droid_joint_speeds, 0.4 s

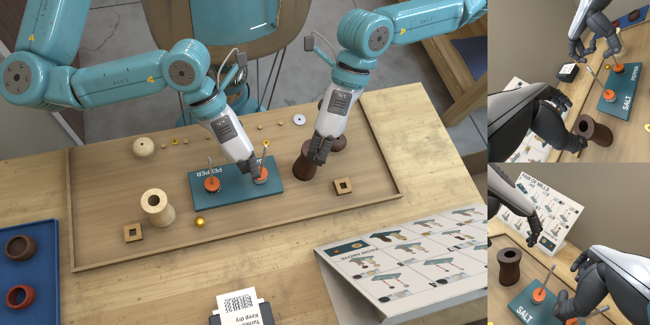R joints 61 35 -64 124 37 -81 73, 451 -53 176, -2 28 -96, 99 15 2, 27, tips 17 18 106, 17 76 107, 6 43 73. L joints 75 43 -78 125 48 -74 53, 445 97 174, 0 1 -100, -87 49 0, 63, tips 15 -8 124, 23 -86 126, 6 -86 125. Torso joints 341. Base. Camera 734 -155 819, -39 13 -91, 24 97 4

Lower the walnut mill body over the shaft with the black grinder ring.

[0.17, 0.54, 0.23, 0.05, 0.54, 0.06, -0.61, 0.72, 0.000, 0.000, 0.000, 0.000, 0.000, 0.000, 0.000, 0.000, 0.000, 0.00, 0.00, 0.00, 0.00, 0.00, 0.00, 0.00, 0.34, 0.000, 0.000, 0.000, 0.000, 0.000, 0.000, 0.000, 0.000, 0.000, 0.000, 0.000, 0.000, 0.000]
